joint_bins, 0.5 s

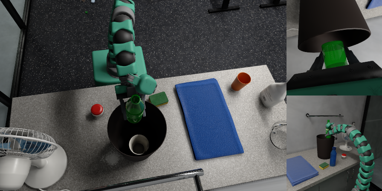R joints 12 -1 -7 19 25 18 -12, 585 20 299, 82 3 -57, -4 100 0, 61. Torso joints 83. Camera 849 -24 1039, -41 11 -90, 17 98 4

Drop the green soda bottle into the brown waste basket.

128 128 128 128 128 128 128 235 128
